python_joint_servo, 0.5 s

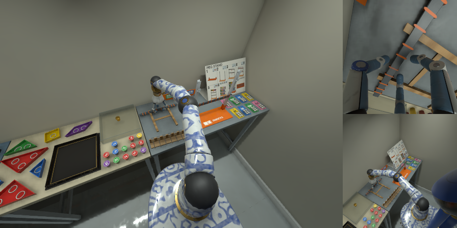R joints 25 79 65 47 115 -80 17, 692 -47 31, 0 0 -100, -100 -1 0, 53, tips 0 -34 146, 30 17 147, -29 17 147. Torso joints 535. Base. Head -22 48. Camera 13 122 738, 62 -25 -74, -38 -93 0
arm.servo_j([0.438, 1.377, 1.131, 0.828, 2.014, -1.392, 0.294])
arm.gripper.move(0.053)
arm.move_thumb(0.000, -0.034, 0.146)
arm.move_index(0.030, 0.017, 0.147)
arm.move_middle(-0.029, 0.017, 0.147)
torso.move(0.535)
base.move(0.000, 0.000, 0.000)
head.move(-0.385, 0.839)

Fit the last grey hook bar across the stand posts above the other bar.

arm.servo_j([0.439, 1.391, 1.124, 0.833, 2.008, -1.373, 0.297])
arm.gripper.move(0.049)
arm.move_thumb(0.000, -0.032, 0.146)
arm.move_index(0.027, 0.015, 0.147)
arm.move_middle(-0.027, 0.016, 0.147)
